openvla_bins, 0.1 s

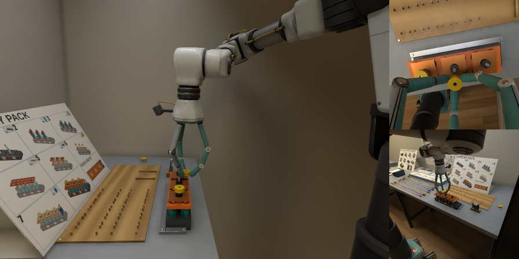R -25 120 593, -4 98 21, 59 -14 80, 19, tips 0 -15 199, 15 9 199, -14 9 199. Base. Camera 351, 5 -98 -21

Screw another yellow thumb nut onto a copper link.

121 129 129 128 128 129 7 128 128 128 128 128 128 128 128 128 128 128 128
